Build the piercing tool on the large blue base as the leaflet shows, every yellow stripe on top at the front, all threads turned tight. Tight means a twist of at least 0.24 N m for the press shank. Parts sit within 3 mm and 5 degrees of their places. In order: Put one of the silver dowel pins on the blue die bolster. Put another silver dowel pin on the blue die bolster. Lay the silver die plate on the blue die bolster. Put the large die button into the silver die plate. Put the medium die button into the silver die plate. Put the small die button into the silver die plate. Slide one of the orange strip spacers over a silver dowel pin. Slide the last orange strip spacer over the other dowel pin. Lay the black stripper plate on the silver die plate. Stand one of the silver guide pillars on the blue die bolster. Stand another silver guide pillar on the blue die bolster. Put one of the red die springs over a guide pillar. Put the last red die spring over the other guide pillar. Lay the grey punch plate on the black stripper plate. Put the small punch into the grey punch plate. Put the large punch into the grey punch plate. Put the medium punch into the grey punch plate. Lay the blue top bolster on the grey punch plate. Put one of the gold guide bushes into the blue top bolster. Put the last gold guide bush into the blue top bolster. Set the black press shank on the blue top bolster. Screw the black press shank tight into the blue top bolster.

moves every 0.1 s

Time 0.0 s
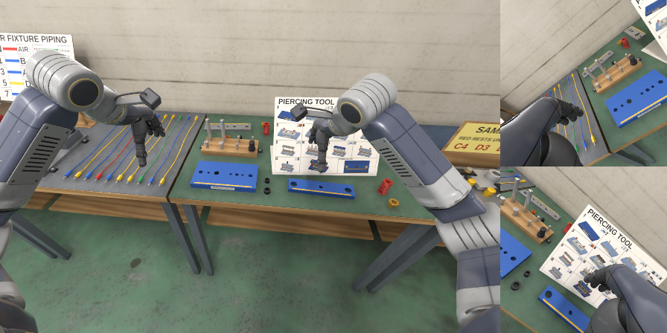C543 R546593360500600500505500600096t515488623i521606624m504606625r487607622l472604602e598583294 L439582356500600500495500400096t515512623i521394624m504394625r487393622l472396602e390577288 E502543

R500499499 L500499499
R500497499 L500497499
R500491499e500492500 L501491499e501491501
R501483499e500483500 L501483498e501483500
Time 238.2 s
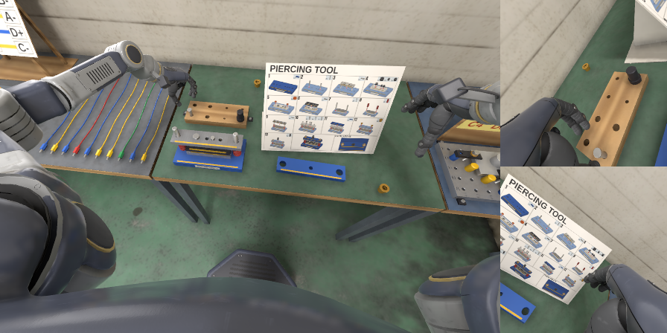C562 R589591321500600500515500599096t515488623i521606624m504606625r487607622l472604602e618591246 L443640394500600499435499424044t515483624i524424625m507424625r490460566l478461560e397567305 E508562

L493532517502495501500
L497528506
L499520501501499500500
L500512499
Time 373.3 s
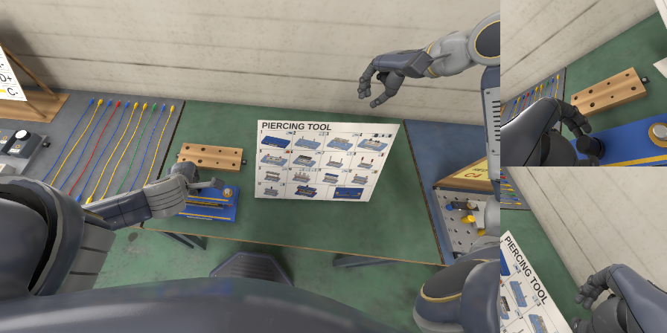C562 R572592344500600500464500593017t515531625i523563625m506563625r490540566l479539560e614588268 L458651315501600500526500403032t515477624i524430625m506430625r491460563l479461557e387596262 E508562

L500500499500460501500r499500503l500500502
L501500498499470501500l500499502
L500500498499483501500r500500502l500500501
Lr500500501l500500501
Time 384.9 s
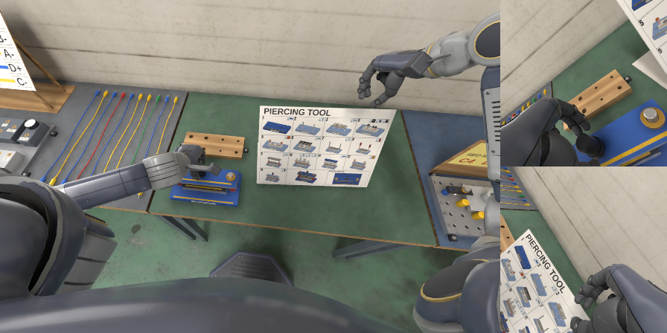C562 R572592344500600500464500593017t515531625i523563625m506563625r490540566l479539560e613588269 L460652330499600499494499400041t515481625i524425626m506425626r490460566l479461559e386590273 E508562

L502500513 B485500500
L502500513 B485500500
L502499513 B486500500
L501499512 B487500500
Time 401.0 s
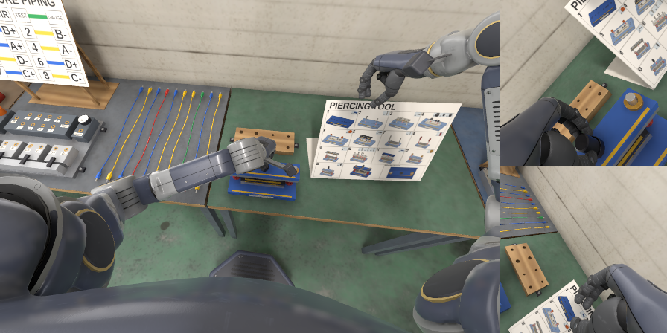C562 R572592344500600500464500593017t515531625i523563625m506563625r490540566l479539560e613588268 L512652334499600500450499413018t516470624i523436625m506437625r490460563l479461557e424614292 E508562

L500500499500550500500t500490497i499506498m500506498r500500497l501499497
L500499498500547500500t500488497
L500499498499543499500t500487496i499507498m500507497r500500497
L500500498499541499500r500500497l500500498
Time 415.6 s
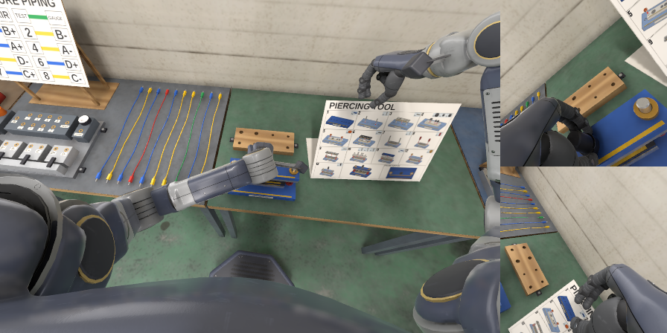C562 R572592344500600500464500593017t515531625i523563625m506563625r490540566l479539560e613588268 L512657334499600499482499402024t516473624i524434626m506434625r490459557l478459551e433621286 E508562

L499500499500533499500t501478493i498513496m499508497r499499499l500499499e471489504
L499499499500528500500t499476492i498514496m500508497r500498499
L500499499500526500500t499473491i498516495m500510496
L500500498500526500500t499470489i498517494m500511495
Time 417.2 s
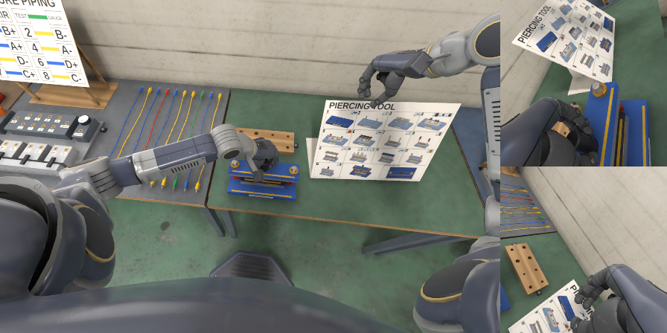C562 R572592344500600500464500593017t515531625i523563625m506563625r490540566l479539560e613588268 L512657334499600500413499450023t517472624i525436626m506433625r490457556l478458551e415605298 E508562

L498499502501511500500
L497499502501507500500
hold
hold
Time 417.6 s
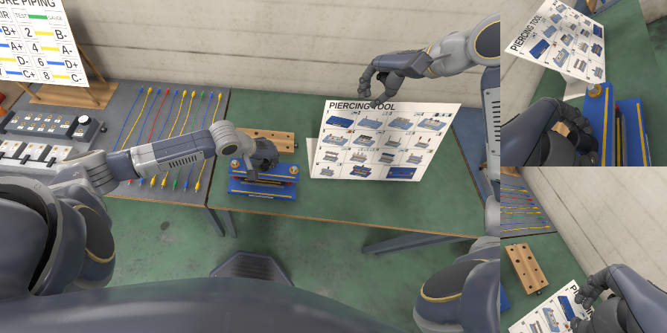C562 R572592344500600500464500593017t515531625i523563625m506563625r490540566l479539560e613588268 L512657334500600500409500459023t518472624i525435626m506433625r490457556l478458551e414602300 E508562

L498499502500507501500
L498499502500513500500
L498499502500510500500
Lt490471488
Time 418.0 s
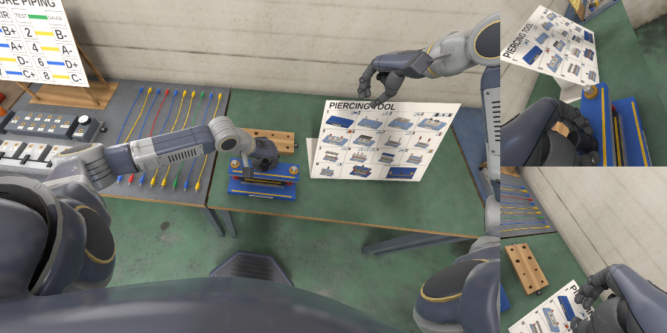C562 R572592344500600500464500593017t515531625i523563625m506563625r490540566l479539560e613588268 L512657334500600500405500469022t519472624i525435626m506434625r490457556l478458551e414599303 E508562

L498499501501502500500
hold
L498499501501503500500
L498500502500508501500
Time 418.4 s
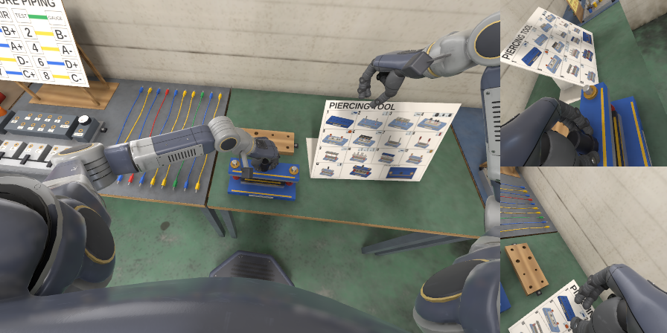C562 R572592344500600500464500593017t515531625i523563625m506563625r490540566l479539560e613588268 L512657334500600500405500470022t519472624i525436626m506434625r490457556l478458551e414599303 E508562

L498499502500512501500
L498499502501510500500t488471488i496514495
L498499502
hold
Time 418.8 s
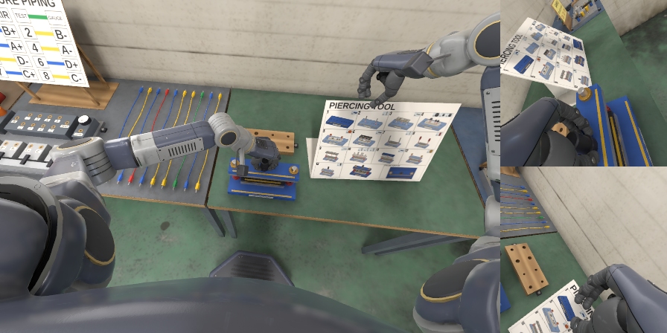C562 R572592344500600500464500593017t515531625i523563625m506563625r490540566l479539560e613588268 L512657334500600500402500481022t519471624i524436625m506433625r490457556l478458551e414597305 E508562

hold
L499500499500500500500
hold
hold
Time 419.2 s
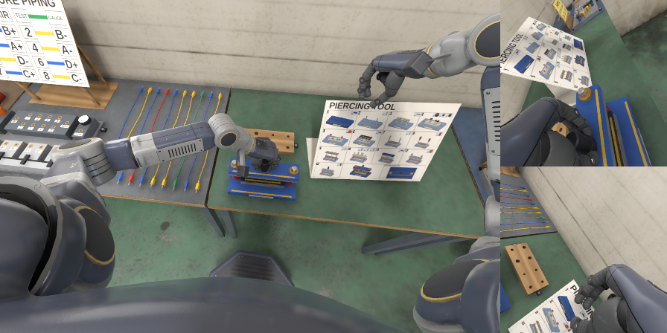C562 R572592344500600500464500593017t515531625i523563625m506563625r490540566l479539560e613588268 L513657333500600500402500480022t518471624i524436625m505433625r490457556l478458551e414597304 E508562

L499499501
L499500499500500500500
hold
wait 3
L499500499500500500500
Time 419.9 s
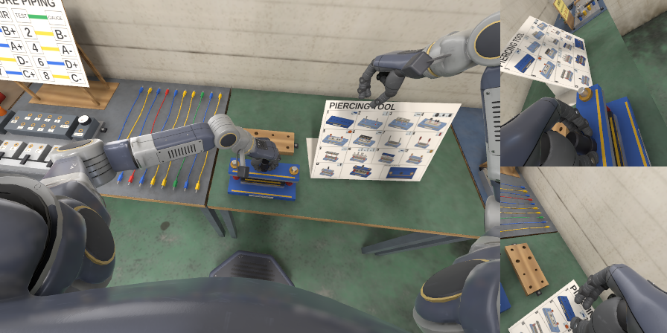C562 R572592344500600500464500593017t515531625i523563625m506563625r490540566l479539560e613588268 L512657333500600500402500479022t517471624i524436625m505433625r490457556l478458551e414598304 E508562

Lt489472488m501515494
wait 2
Lt496483495i499508497m500509497
Lt498497500i500501500m500502500
Lt500501500i500499500m500499500
Lt499502500i500498500m500498500
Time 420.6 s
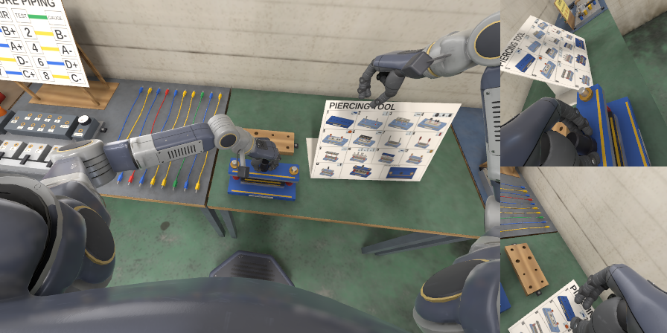C562 R572592344500600500464500593017t515531625i523563625m506563625r490540566l479539560e613588268 L512657333500600500402500478025t519473625i524435626m506431625r490457556l478458551e414598304 E508562

L499500499t499503500i500497500m500497500
Lt498506500i500493500m500494500r500501501l500501501
Lt497507500i499492500m500494500r500501502l501503503
Li499493500m500497500r500502506l500501504
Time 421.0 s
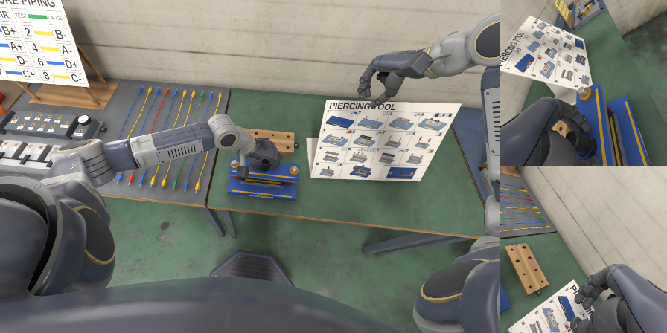C562 R572592344500600500464500593017t515531625i523563625m506563625r490540566l479539560e613588268 L512657333500600500402500479038t516479624i523427626m506425625r490458557l478460552e414598304 E508562

Lt498502500i500497500m500501500r500501504l500501503
Lt499499500r500503504l501501506
Li501501500r500502503l501501504
Lt500499500r500501503l501500504
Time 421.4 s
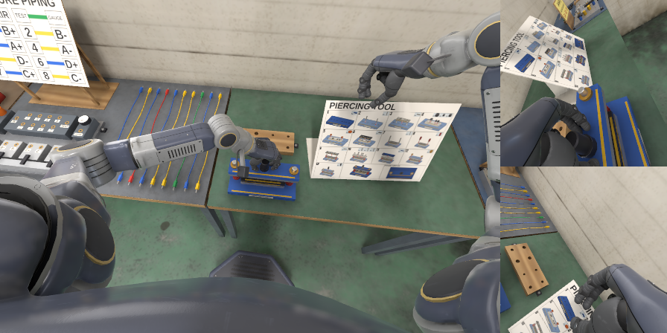C562 R572592344500600500464500593017t515531625i523563625m506563625r490540566l479539560e613588268 L512657333500600500402500479038t515480624i524426626m506427625r490461563l479461558e414598304 E508562

Lr500500502
Li500501500r500500502
Lr500500502
Lr500499501
L500499499t500502500i500498500m501498500r500499501
L499493501501503500500t500511500i500489500m501489500
L498484503501504501500
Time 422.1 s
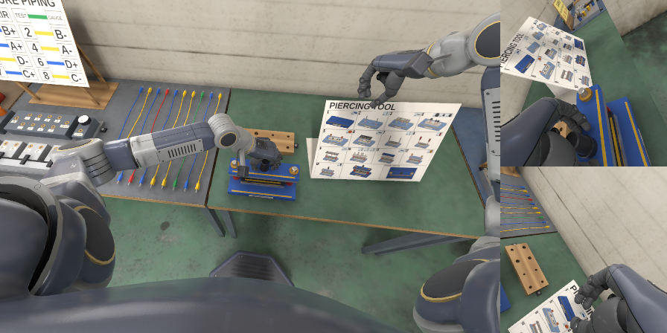C562 R572592344500600500464500593017t515531625i523563625m506563625r490540566l479539560e613588268 L512656334500600500402500480044t515482625i524424626m506423625r490460566l479461559e414597304 E508562

L498473503m500492500
L498464501500500500500
L490463499500495500500e489484503
L479470498500490500500e480487494
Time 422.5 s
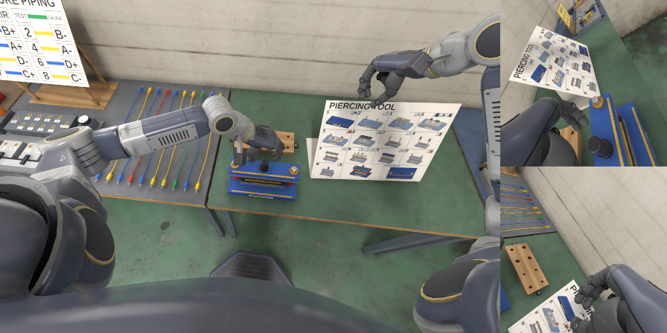C562 R572592344500600500464500593017t515531625i523563625m506563625r490540566l479539560e613588267 L510643334499600501402499479060t515490624i524416626m507416625r490460566l479461559e411591306 E508562

L467476497500482500500
L457480497500474500500
L456483497500474500500
L461486497500478500500
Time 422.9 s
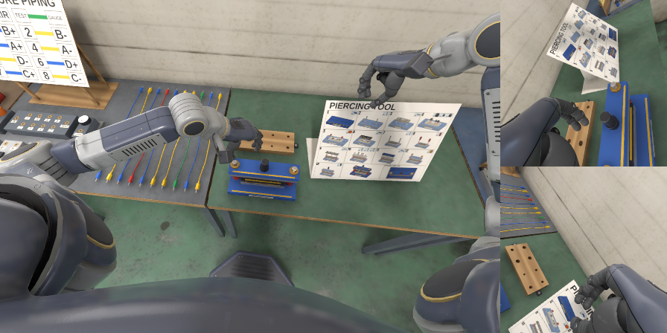C562 R572592344500600500464500593017t515531625i523563625m506563625r490540566l479539560e613588268 L494633334500600501414500448060t515490624i524416626m507416625r490460566l479461559e398591295 E508562

L470489498500485500500
L480492499500493501500e487495487
L489496499499498501500e493493496
hold
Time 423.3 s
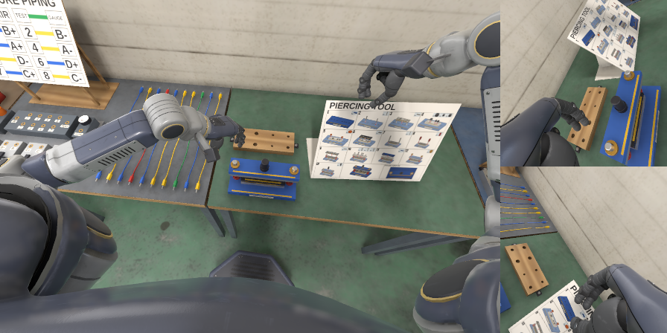C562 R572592344500600500464500593017t515531625i523563625m506563625r490540566l479539560e613588268 L484630334499600500423500436060t515490624i524416626m507416625r490460566l479461559e392590288 E508562

L499499499500500500500
L500499499
hold
hold
hold
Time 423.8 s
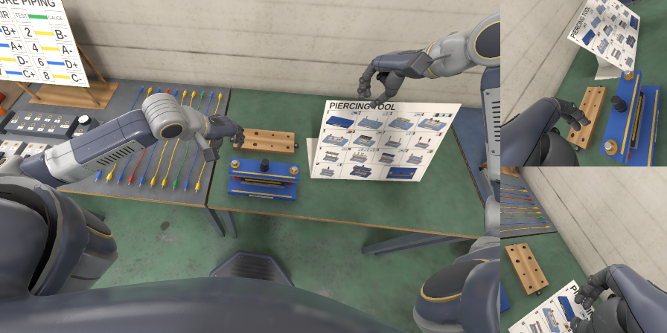C562 R572592344500600500464500593017t515531625i523563625m506563625r490540566l479539560e613588268 L484630334499600500423500436060t515490624i524416626m507416625r490460566l479461559e392589288 E508562

L501500499
hold
hold
hold
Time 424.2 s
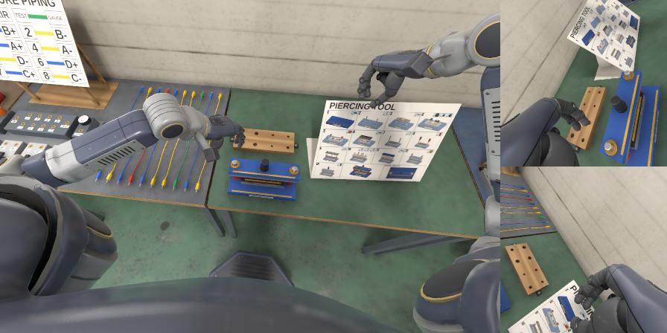C562 R572592344500600500464500593017t515531625i523563625m506563625r490540566l479539560e613588268 L484630334499600500423500437060t515490624i524416626m507416625r490460566l479461559e392590288 E508562

hold
hold
hold
hold
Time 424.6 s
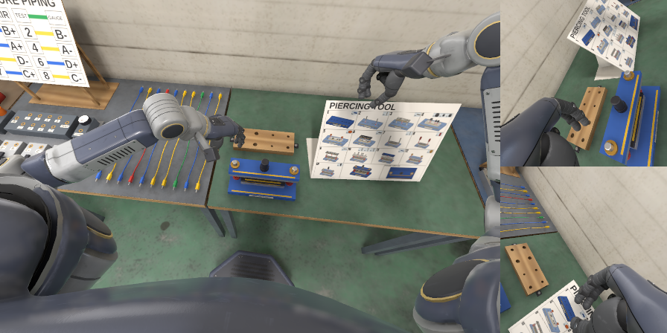C562 R572592344500600500464500593017t515531625i523563625m506563625r490540566l479539560e613588268 L484630334499600500423500437060t515490624i524416626m507416625r490460566l479461559e392590288 E508562

hold
hold
hold
hold
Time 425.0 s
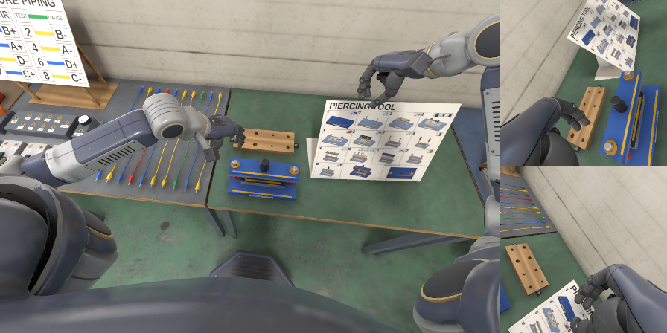C562 R572592344500600500464500593017t515531625i523563625m506563625r490540566l479539560e613588268 L484630334499600500423500437060t515490624i524416626m507416625r490460566l479461559e392590288 E508562

done
